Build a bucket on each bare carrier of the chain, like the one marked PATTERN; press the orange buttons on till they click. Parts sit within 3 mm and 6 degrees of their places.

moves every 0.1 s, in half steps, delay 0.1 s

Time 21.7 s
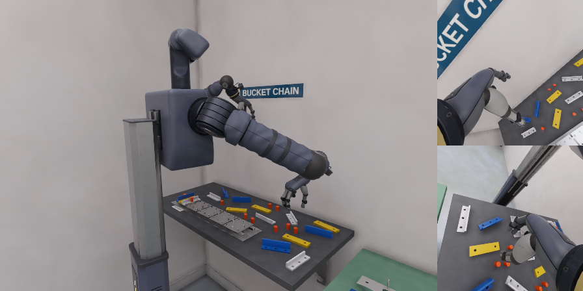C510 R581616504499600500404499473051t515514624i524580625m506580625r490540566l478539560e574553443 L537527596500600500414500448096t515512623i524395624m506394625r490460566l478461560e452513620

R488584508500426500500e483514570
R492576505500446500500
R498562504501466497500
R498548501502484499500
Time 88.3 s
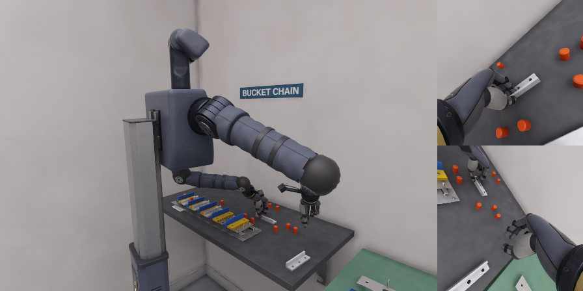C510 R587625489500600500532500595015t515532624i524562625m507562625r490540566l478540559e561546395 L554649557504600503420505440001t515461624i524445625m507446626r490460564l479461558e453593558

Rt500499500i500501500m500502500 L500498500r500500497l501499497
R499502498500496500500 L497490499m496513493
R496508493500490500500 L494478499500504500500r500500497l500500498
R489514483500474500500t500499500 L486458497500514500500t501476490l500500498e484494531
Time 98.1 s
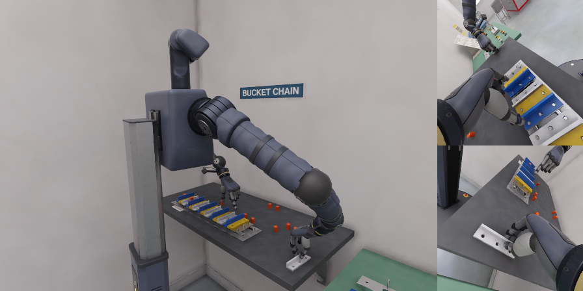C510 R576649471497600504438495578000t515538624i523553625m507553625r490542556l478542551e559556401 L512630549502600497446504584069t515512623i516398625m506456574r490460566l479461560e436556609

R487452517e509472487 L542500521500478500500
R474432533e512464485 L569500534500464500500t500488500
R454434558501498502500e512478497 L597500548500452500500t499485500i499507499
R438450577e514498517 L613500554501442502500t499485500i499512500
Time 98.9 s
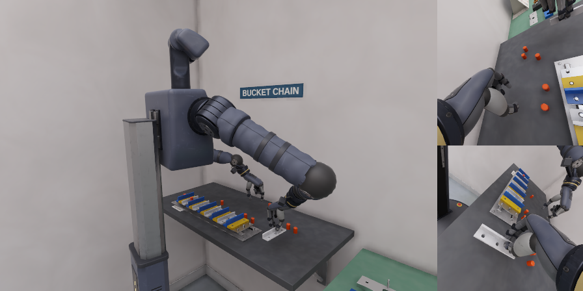C510 R558633494497600503436496577000t515538624i523553626m505553625r490543556l478542551e564553406 L547630566502600498407503537024t515478624i515423625m506456574r490460566l479461560e451565603

R420500598500498500500 L616502556502438499500t500498500i500504500
R420498598500498500500 L608506550503444501500t501495499i501505499l500500499
R428498591 L581520538503458501500t500499500i500502500l500499500
R437500580502498499500 L554534525502472499500t501495499i501507499m500500499l500500499
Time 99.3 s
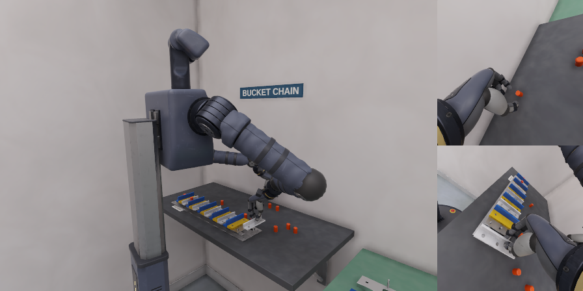C510 R538632519496600503434495575000t515538624i523553626m505553625r490543556l478542551e565562423 L575631579502600499401502488016t515475624i516431625m506457574r490460566l479461559e469571591

R453504556 L526544514502486499500t501487497i501514497m500500497r500500498l501499498
R469508534 L508544505t500497499i500504499m501500500r500499500l501500500
R485516514501500502500 L500534500t499504501i499495501m500500501r500500501l500500501
R495518503 L501518497502500499500t499509502m500500502
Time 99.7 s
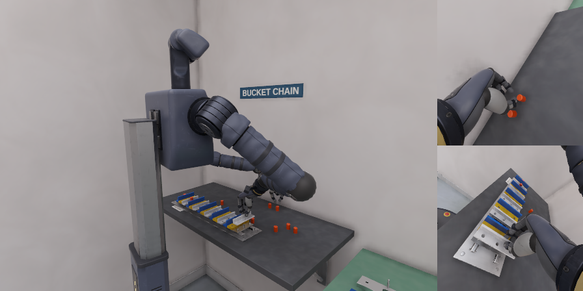C510 R529634530497600503434495575000t515538624i523553626m505553625r490543556l478542551e563568436 L580640582502600500402502479005t516468622i516439624m507457573r490460565l479461559e477573584

R502516499
R502508499
R500504500t501522491i498488495m501490494 L498500501
hold
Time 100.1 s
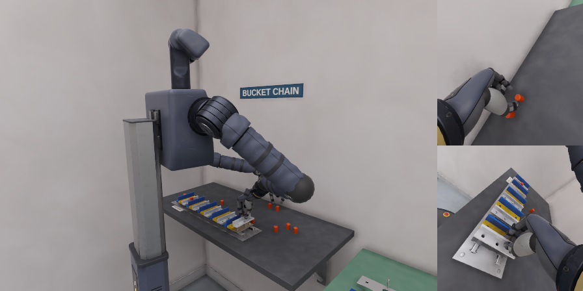C510 R529637530496600504434495575000t515538624i523553626m505553625r490543556l478542551e562569437 L580642582502600500402502479016t515476624i515432625m506457574r490460566l478461560e478574583

hold
hold
hold
R500500500498498501500 L502504499
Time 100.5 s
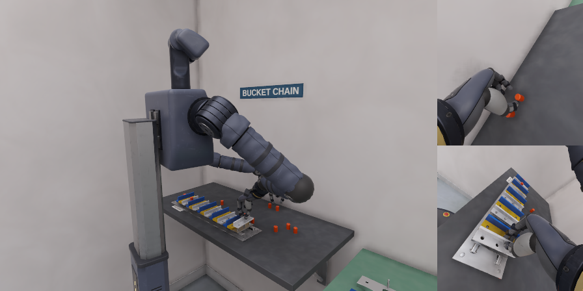C510 R529637530496600504434495575000t514538624i524553626m507554625r490543556l478542551e562569437 L580642582502600500402502479017t515476624i515432625m506457574r490460566l478461560e478574583

R498502501498498504500 L501510497
R498504501499498506500 L501520497
R498506501499496506500e503498508 L501528497
R500510500 L499524498
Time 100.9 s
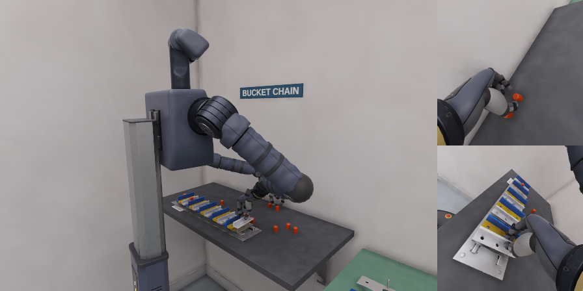C510 R529638530493600503433494573000t514538624i524553626m507554625r490543556l478542551e562569438 L580645581502600500402502479017t515476624i515432625m506457574r490460566l478461560e478575582

R500512500 L500514500
R499510498 L500506500
R500508500
hold
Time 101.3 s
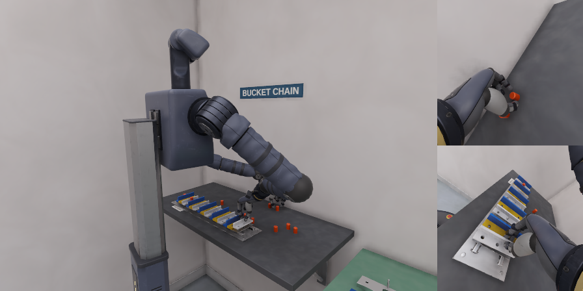C510 R529640530492600502432493573000t514538624i524553626m507554625r490543556l478542551e562570439 L580648581502600500402502479017t515476624i515432625m506457574r490460566l478461560e479575580

hold
hold
R502500499500508500500t502522491i497489495 L500502500t500495500i500504500
R502502499500514500500 L500504500502500499500
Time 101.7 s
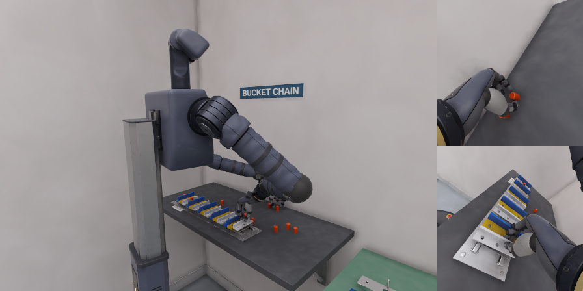C510 R529640530492600502433493573000t515538624i524553626m507553625r490543556l478542551e562570439 L580648581502600500402502479017t515476624i515432625m506457574r490460566l478461560e479575580

R502504499500510500500 Li500505500
R502506499 Lt500496500i500505500
R500508500 Lt500497500i500505500
R500508500 Lt500497500i500505500
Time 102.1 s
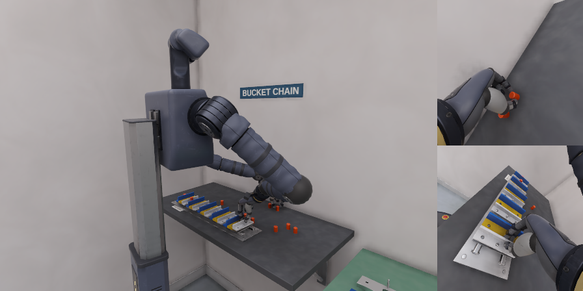C510 R529641530492600503437493577000t515538624i523553625m507554625r490543556l478542551e561570437 L580649581503600501402503479008t515470624i515437626m506457574r490460566l478461560e479575580

R500506500 Lt500497500i500505500
Lt501493498i501507497m500500499r500500499l501500499
Lt501487496i502513495m500500497r500500497l501500497
Lt502483494i503516493
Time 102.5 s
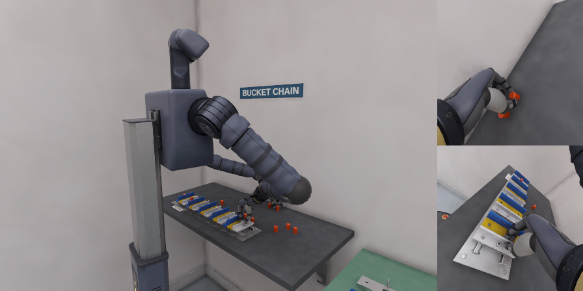C510 R529642530493600503437493577000t515538624i523553625m507553625r490543556l478542551e561571437 L580649581503600501402503479006t515469624i516440625m506457574r490460566l479461559e479575580

Lm500500497r500500497
Lt502483494i503517494m500500497r500500497l501500497
Rt502517494i498492497m498492496 Lt502482494m500500497r500500497
R500502500t501506498i499497499m499497499 Li503518493m500500497r500500497
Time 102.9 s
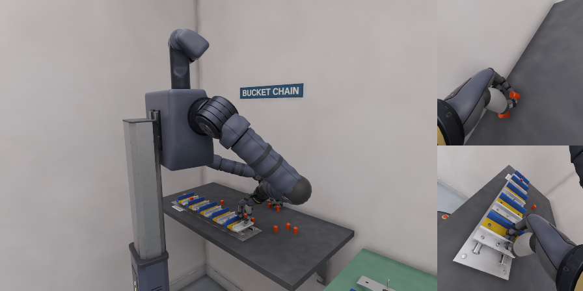C510 R529642530493600503437493577000t515538624i523553625m507553625r490543556l478542551e561571437 L580649581503600501402503479004t515468624i516441625m506456570r490460562l479461556e479575580

Rt500499500i500501500m500501500 Lt502482494m500500497r500500497l500500498
Rt500498500i500502500m501502500 Lt502481493i503519492m500500497l500500498
Rt500497500i500504500m501504500 Lm500500497r500499497
R500498500t500497500i500505500m501505500 Lt502480493m500500497l500499498
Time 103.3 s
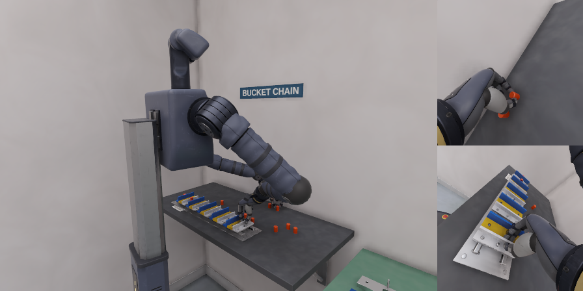C510 R529642530493600503437493577004t514535624i523554625m507555624r490543556l478542551e560571438 L580649581503600501402503479004t515468624i516441625m507456566r491460559l479461553e479575580

R500488500t500496500i500509500m500507501r500499502l500499501 Li504520492
R500472500t500498500r500498506l501498505 Lt502479493m500499498r499499499
R500458500i501504500r500499505l500499504
R500452500t501500500i501500500m499501500r500499503l500499503 Lt503478492i502521491r499498499l500499499
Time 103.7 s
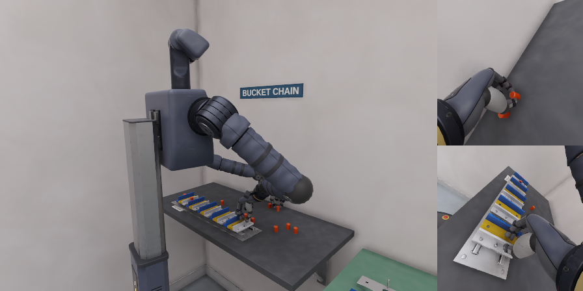C510 R529638530493600503437493577015t514532624i523562625m507562625r490541560l478540554e561570437 L580649581503600501402503479004t514467624i519441625m507456563r490459557l479460552e479575580

R500456500r500500502l500500502 Li501522490
R500468500r500500502 Lt506479492i498522490
R500482500r500500502l501500502 Lt509484494i493519491r500499499l500499500
Rr500500502 Lt511490497i497512495m500500499
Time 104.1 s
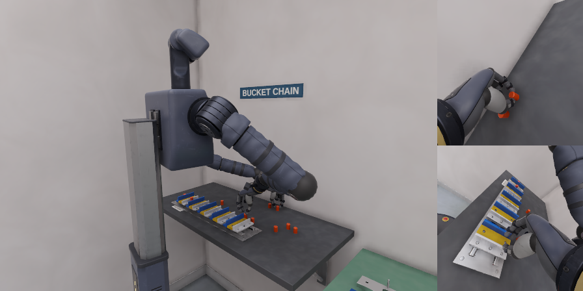C510 R529630530493600503437493577015t515531624i524562625m506562625r490541563l478540557e564567436 L580649581503600501402503479003t510467623i518441625m507455563r490458556l478459551e479575580

R500498500r500500502l500500502 Lt509490498i501508498
Rr500500502l500500502 Lt504489497
Lt500488496
Lt499489497i502511496
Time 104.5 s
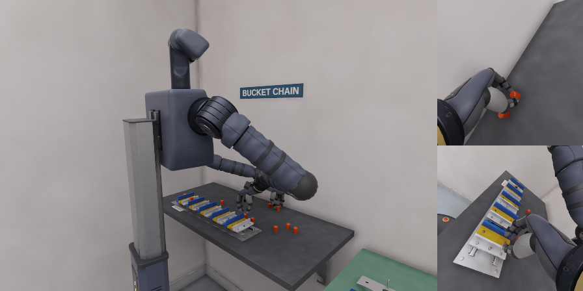C510 R529630530493600503437493577015t515531624i524562625m506562625r490541565l478540559e564567436 L580649581503600501402503479005t519468624i515440626m507455562r490457556l478458551e479575580

Rt500496501i500507502m500497498 Lt498490497
Rt499483503i498521503m499486486 Li502512496
Rt500467501i496534501m499480467r500499501
Rt500462498i492535497m499487459
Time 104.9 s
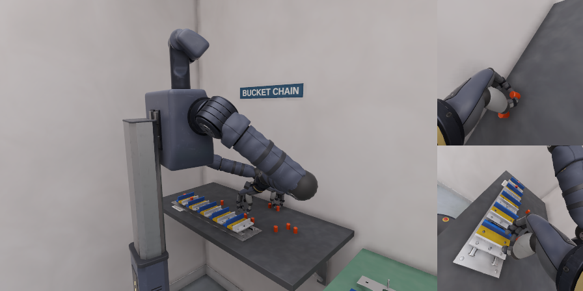C510 R529630530493600503437493577027t515522626i523575628m506553617r490541565l478540559e564567436 L580649581503600501402503479005t518468624i516440625m507455562r490457556l478458551e479575580

Rt501471496i493524495m501495465
hold
hold
Rm500500497
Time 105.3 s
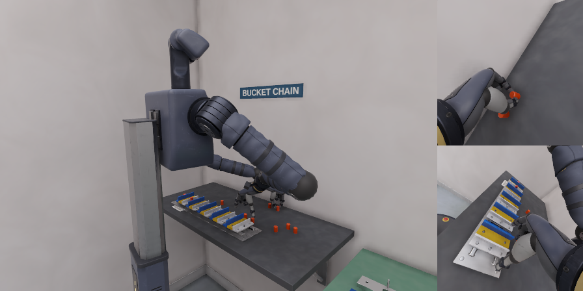C510 R529630530492600503437493577070t515488623i516604624m506543576r490540566l478540559e564567436 L580649581503600501402503479005t517468624i516440625m507455562r490457556l478458551e479575580

hold
Lt498489497i502512496
hold
Li502513495
Lt500487496
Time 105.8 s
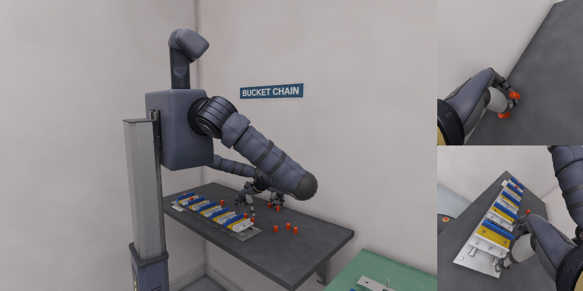C510 R529630530492600503437493577072t515488623i516605623m506543574r490540566l478540559e564567436 L580649581503600501402503479005t515468624i516440625m507455562r490457556l478458551e479575580

Lt501487496i502514495
Lt502486495
Rt500501500i500499501 Lt502485495
R503500498500502500500t499509501i499484502 L497492499t502487496i502513496
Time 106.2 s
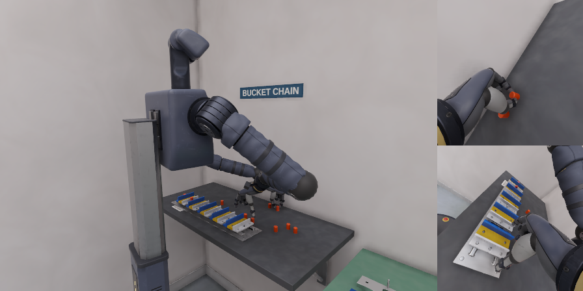C510 R529630530492600503437493577072t515488623i516605623m506543574r490540566l478540559e564567436 L580649581503600501402503479005t515468624i516441625m507455562r490457556l478458551e479575580

R511500498500504500500t499514501i499481502 L496480500
R533500496502512499500t500516501i500485501 L481456500500498500500t501488497i502512496
R562500489501524497500t500513500i500490499 L458430498500494500500t501489497e447496543
R592500484498534497500t500513500i500489500 L424428496500488500500t501488496
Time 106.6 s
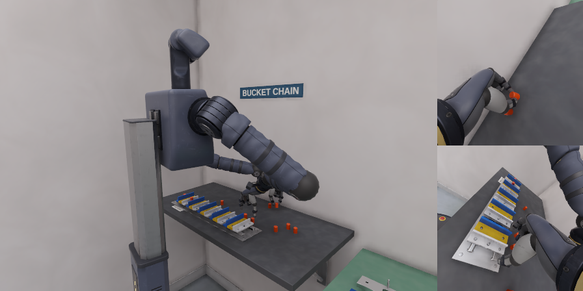C510 R533630529493600504441493580050t515501624i515588626m506543574r490540566l478540559e564566434 L579644581503600501402503479005t515468624i516440625m507455562r490457556l478458551e476576582

R614500482498542497500t500514500i500489500e510476460 L392442495498484501500t501486496i502514495
R625498480498548497500t500513500i500488500e510476463 L373464493499482503500t502485495i503515494
R629498479498548497500t500510500i500495500e506480468 L364484494499480503500
R627502480500546496500t500508500i500495500e505486478 L361498494498478501500
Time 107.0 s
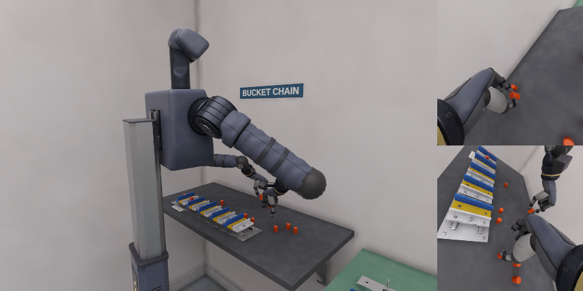C510 R560630525497600504472496596026t515518624i515574625m506543574r490540566l478540559e566562426 L553630580502600502406503466005t515468624i516441625m507455562r490457556l478458551e454576591

R620506480498544497500t500499500i500497500 L361502494500478500500t501485495i502514495
R596516484498536497500t501504499i501490498m500500499r500500498l501500499 L361502494501480502500
R566530491501524497500t501500500i500498500m500501500r500500499l501499500 L361502494499480503500
R535544495499514498500t501507499i501494499m500500499r500500499l501500499 L359502495498478501500e389450504
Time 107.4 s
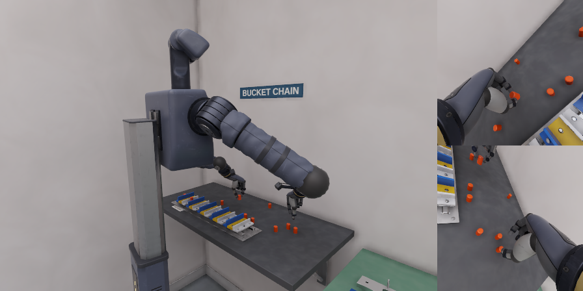C510 R584632521499600503502497600018t515522624i516567625m506543573r490540565l479540559e567560423 L523630578502600502412503452005t515468624i516441625m507455562r490457556l478458551e427574593

R513546499t500501501i499503501m500500501r500500501l500500501 L359502495498478501500e396436507
R502538499t500504499i500497499 L366502495500480500500
R500524500t499499501i499503501 L378502495501482502500
R500510500 L404504495499486503500
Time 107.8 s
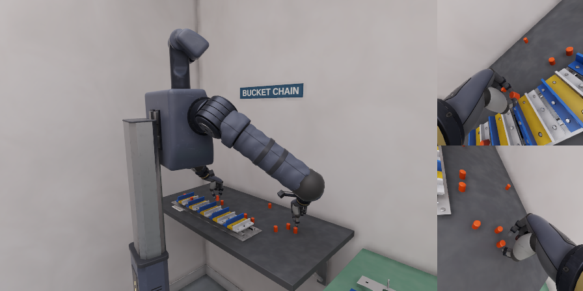C510 R587641521500600502506498600014t516526624i516567625m506543574r490540566l479539560e565563426 L493630577502600502421503438005t515468624i516440625m507455562r490457556l478458551e404561594

L438508496498490501500
Rt500499500 L468516499
L488526500
L497528499501500502500
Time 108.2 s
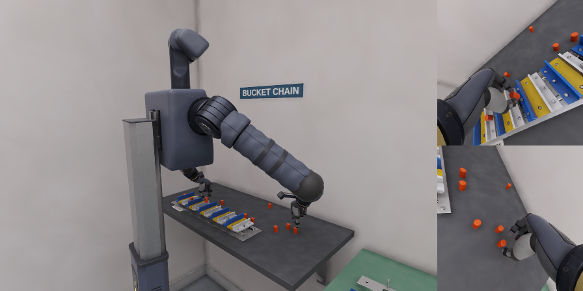C510 R587642521500600503506497600017t515524625i515570626m506543574r490540566l479539560e565563426 L481632576502600501425502434005t515468624i516440625m507455562r490457556l478458551e395552594

R500500500 L502518499
L500508500
hold
Lt503486496
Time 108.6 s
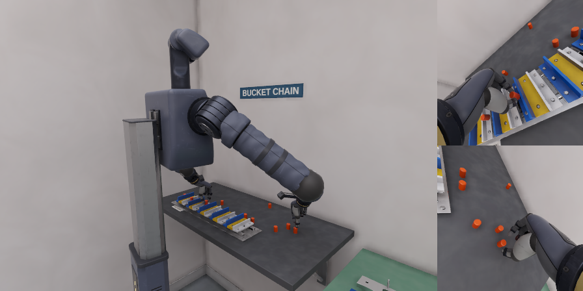C510 R587642521500600503506497600017t515524624i515570626m506543574r490540566l479539560e565563426 L481636576501600502425502434005t515468624i516440625m507455562r490457556l478458551e395555592

L500500500
R500500500
hold
hold
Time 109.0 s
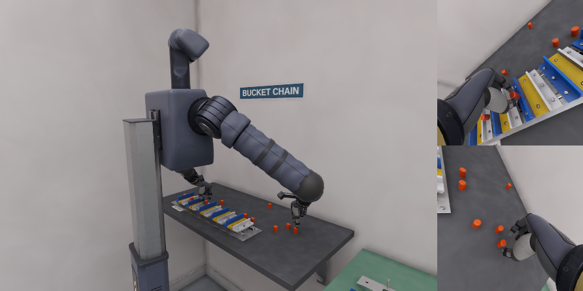C510 R587642521500600503506497600017t515524624i515570626m506543574r490540566l479539560e565564426 L481636576501600502425502434005t516468624i516441625m507455562r490457556l478458551e395555592

R500502500 L501502497
R500508500 L501506497500498500500
R500518500 L499510498
R500528500 L499512498
R500528500 L500514500
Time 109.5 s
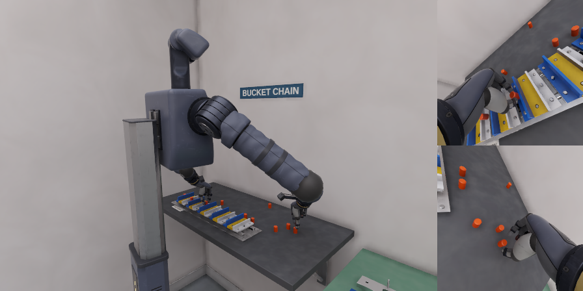C510 R587644521500600503506497600017t515524624i515570626m506543574r490540566l479539560e564564427 L481637576501600502426502433005t516468624i516441625m507455562r490457556l478458551e395556591

R500518500 L500512500
R500508500 L500510500
L498512501500500500500
R501502502
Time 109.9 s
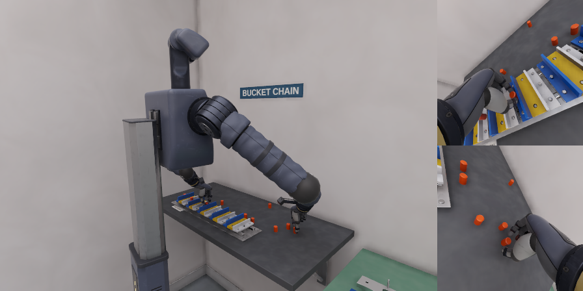C510 R587648521500600503506497600017t515524624i515570626m506543574r490540566l479539560e563566429 L481639576502600502426502433005t516468624i516441625m507455562r490457556l478458551e395557590

Lt500486495
hold
hold
L497508502
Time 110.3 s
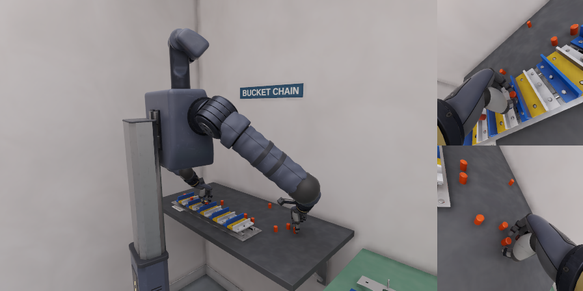C510 R587648521500600503506497600017t515524624i515570626m506543574r490540566l479539560e563566429 L482639576502600502426503433005t516468624i516441625m507455562r490457556l478458551e395557590

L498502501e503498505
L499496498500500500500e504496507
L502490499
L502484499
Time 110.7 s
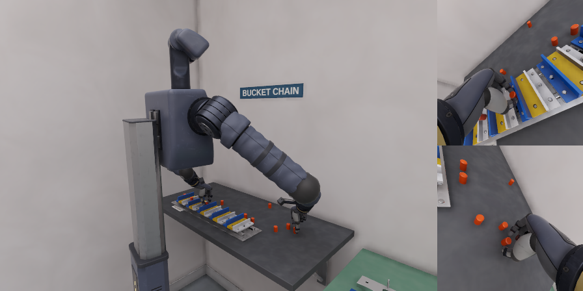C510 R587648521500600503506497600017t515524624i515570626m506543574r490540566l479539560e563566429 L481639576502600502426503433005t516468624i516441625m507455562r490457556l478458551e396557591

L499486498
L499492498
hold
hold
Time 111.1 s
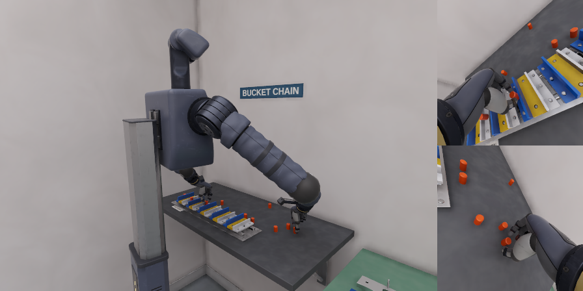C510 R587648521500600503506497600017t515524624i515570626m506543574r490540566l479539560e563566429 L481636575502600502426503433005t516468624i516441625m507455562r490457556l478458551e396556592

hold
hold
hold
L498502501
L497502502499500498500
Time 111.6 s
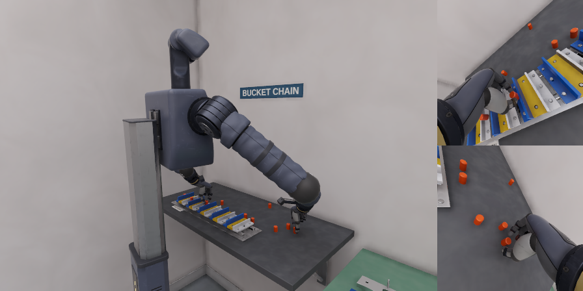C510 R587648521500600503506497600017t515524624i515570626m506543574r490540566l479539560e563566429 L482636575502600502426503433005t516468624i516441625m507455562r490457556l478458551e396556592

L497504502
L498506504497500499500
L499510503
L500512500
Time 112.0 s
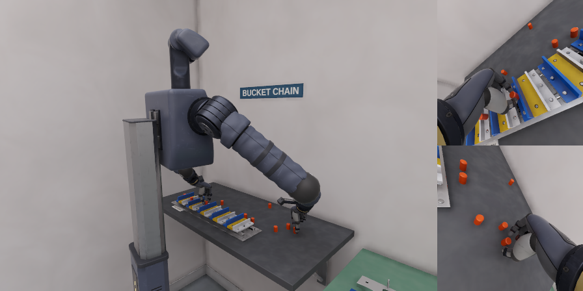C510 R587648521500600503506497600017t515524624i515570626m506543574r490540566l479539560e563566429 L481637576503600501426503433005t516468624i516441625m507455562r490457556l478458551e395555592

L501514497
L500512500
L498508501
L500504500
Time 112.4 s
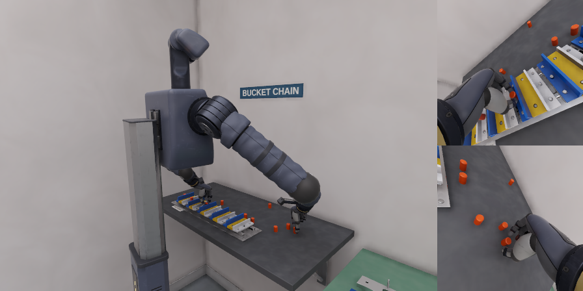C510 R587648521500600503506497600017t515524624i515570626m506543574r490540566l479539560e563566429 L481640576503600500426502433005t515468623i516441625m507455562r490457556l478458551e396556591

hold
hold
hold
Rt500506500i500493500 Lt501493498i501507498
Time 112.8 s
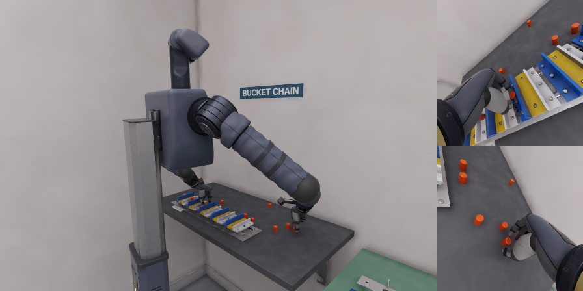C510 R587648521500600503506497600017t515524624i515570626m506543574r490540566l479539560e563566429 L481640576503600500426502433005t515468623i516441625m507455562r490457556l478458551e396557591

L499498498t501500500i500501500
Ri500493500 L499494498t500502500i500499500
Rt500505500i501493500 L500490500t500503500i500497500
Rt500504500i501493500 L501486502t500503500i500496500
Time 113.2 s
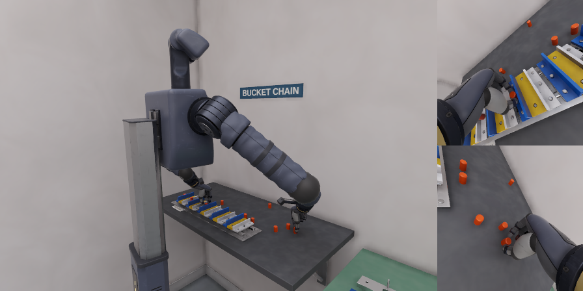C510 R587648521500600503506497600010t515529625i515564626m506543574r490540566l479539560e563566429 L481640576503600500426502433007t516469624i516440625m507455562r490457556l478458551e395556591

Rt500505500i501492500 L502482503t500505500i500493500m500500502r500501502l500501501
Rt501505498i501493497r500500499l500500499 L507482507i499494500m500501506r500502506l501503503
Rt501512496i501488495m500500497r500500497l500500497 L513486513m500500507r500501504l500501504
Rt502517494i503484493l501500497 L518494517501500502500i499498500m500500506r500503504l500501503
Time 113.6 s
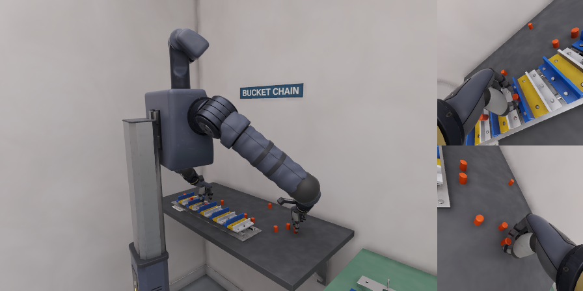C510 R587648521500600503506497600006t515530625i516559627m506543574r490540566l478539560e563566429 L482636577503600500426502433015t515474624i516433625m507456564r490458558l478459552e396554593

Rm500500497r500500497 L518498517t500501501m500500506r500501505l501501506
Rt502517494i503484494m500500497r500500497l501501498 L512502511m500501504
Rm500500497l501500498 L504506507m500501504
Rt501516495m500500497r500500497l500500498 L499512503r500500502
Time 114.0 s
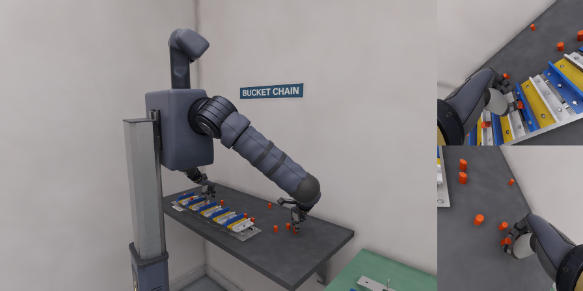C510 R587648521500600503506497600004t515532624i517559626m506543571r490540563l479539557e563566429 L485635580502600501426502433017t515476624i515431625m507456571r490461563l478461557e398555594

Rm500500497r500500497l500500498 L497516499r500500501
L493524500
Rt502516495m500500497r500501497l500501498 L492528503
L493528504
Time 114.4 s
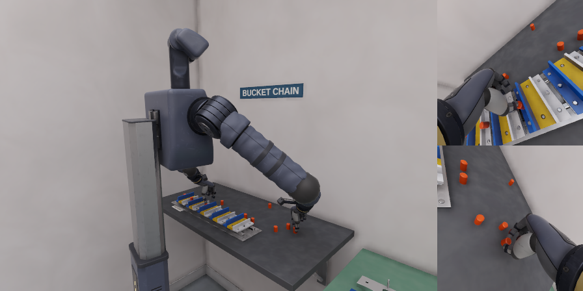C510 R587648521500600503506497600005t515532624i517559626m506544567r490540559l479540554e563566429 L485637580503600501425502433016t514475624i515431625m507457574r490460566l479461559e398556593

Rt503516495m500500497l500501498 L496528505503498501500
L496528505t501503501
Rm500501498r500501499l500501499
Lt502503501
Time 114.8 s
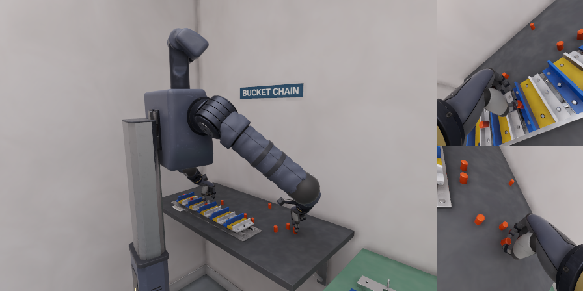C510 R587648520500600503506497600005t515532624i517559626m506544564r490541557l478541552e563566429 L485637580502600500426502433015t514474623i515431625m507457574r490460566l479461559e398556593

Lt502504502
R503500505r500502499
R504500507
Lt503505502
hold
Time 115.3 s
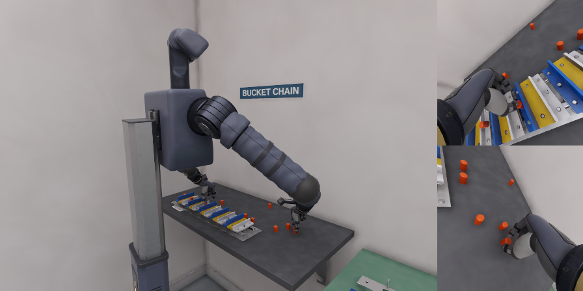C510 R587648521500600503506497600005t516532624i517559626m506545563r490543556l478542551e563566429 L485637580502600500426502433015t514474624i515431625m507457574r490460566l479461559e398556593

Lt503505502
hold
R500498504 L498520504t503506502
R499490506 L499504503
R488468508498504501500 L503494501t503506502
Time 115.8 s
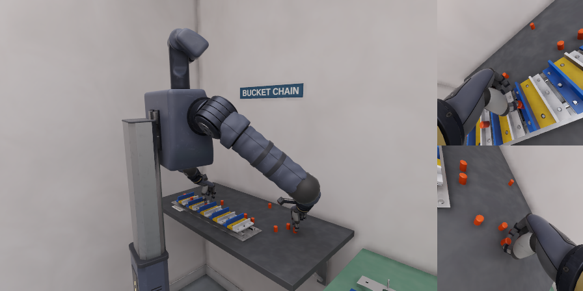C510 R587648521500600503506497600005t516532624i517559626m506545563r490543556l478542551e563566429 L485637580502600500426501433016t515475624i515431625m507457574r490460566l479461559e398556594

R470440509500510500500 L504486500
R441430512500518500500 L516480499502502499500t499500500
R409436518498526501500 L537480502502504499500t498496499
R390456525498534501500 L569488508502506499500e543536504
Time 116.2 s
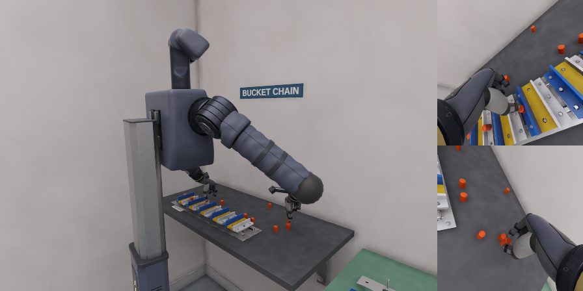C510 R578635524500600502515498599005t516532624i517559626m506545563r490543556l478542551e564565424 L488634581502600501425502434021t517480626i515431625m507457574r490460566l479461559e398556594

R382480530500538500500 L602496515500508500500
R378496532500540500500 L625500518500510500500
R378502532500542500500 L636500516500512500500
R377500531502542499500 L637498515500514500500
